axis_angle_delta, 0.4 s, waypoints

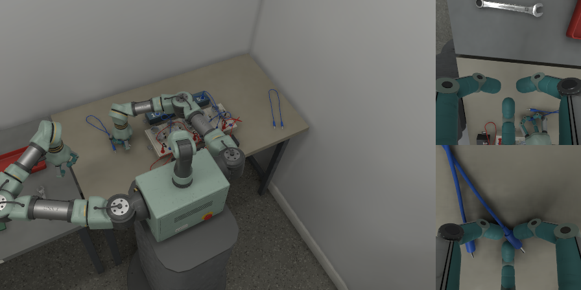R 529 40 -1, 0 0 -100, -53 -85 0, 16, tips 0 -15 132, 14 8 132, -14 8 132. L 392 329 187, 0 0 -100, 81 58 0, 24, tips 0 20 133, 17 -10 132, -17 -10 133. Base. Camera -520 328 1540, 45 -37 -81, -50 -86 11

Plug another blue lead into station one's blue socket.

right position: 0.0 0.0 -0.2; rotation: 0.04 1.00 0.09 0.1; gripper: 0.0; thumb: 0.0 0.5 -0.3; index: -0.8 -0.5 -0.5; middle: 0.9 -0.5 -0.5
left position: 0.1 0.0 -0.1; rotation: -0.42 0.90 0.09 0.1; gripper: 2.4; thumb: 0.0 0.0 0.0; index: 0.0 0.0 0.1; middle: 0.0 0.0 0.0
base: 0.0 0.0 0.0
